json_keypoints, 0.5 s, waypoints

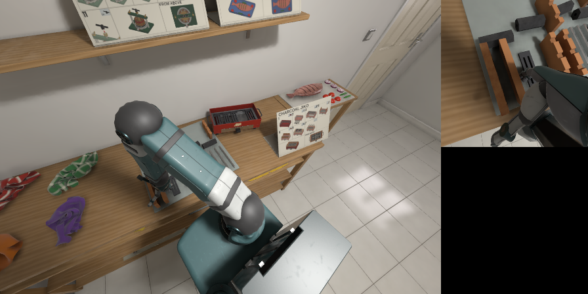R 429 195 67, -10 61 -78, 42 -69 -59, 96, tips 15 -27 114, 21 121 115, 4 122 116. Base. Head -38 53. Camera -2 127 896, 47 -37 -80, -62 -79 0
{"arm": {"points": [440.8, 121.4, 161.0, 405.0, 235.0, 101.2, 453.7, 155.0, 32.6], "thumb": [14.6, -26.9, 114.1], "index": [20.9, 121.0, 114.8], "middle": [4.4, 121.5, 115.9]}, "base": [0.0, 0.0, 0.000], "head": [-0.664, 0.925]}

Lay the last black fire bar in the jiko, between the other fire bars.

{"arm": {"points": [435.3, 83.8, 172.3, 408.9, 200.0, 112.6, 451.0, 116.4, 44.1], "thumb": [14.4, -27.6, 113.8], "index": [21.7, 120.7, 114.9], "middle": [4.4, 122.3, 115.4]}}
